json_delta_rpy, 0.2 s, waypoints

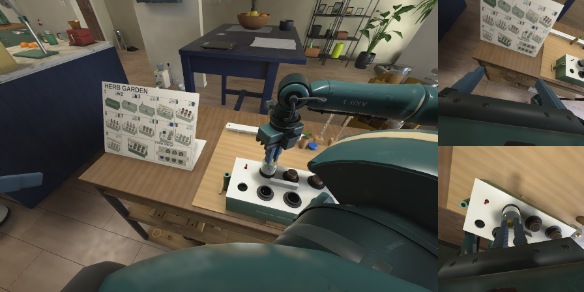R 277 -368 168, -1 1 -100, -19 -98 -1, 13. L 429 149 319, 50 -51 -70, -71 -71 1, 110. Base. Head -35 44. Camera 97 -48 534, 59 -42 -69, -58 -82 0

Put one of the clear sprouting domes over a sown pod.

{"right": {"position": {"x": -0.3, "y": 0.4, "z": -12.5}, "rotation": {"roll": -0.7, "pitch": -0.1, "yaw": 0.5}, "grip": 0.00}, "left": {"position": {"x": 0.0, "y": 0.0, "z": -0.4}, "rotation": {"roll": 0.5, "pitch": 0.6, "yaw": 0.4}}, "base": {"forward": 0.3, "left": 0.0, "turn_left": 0.0}}
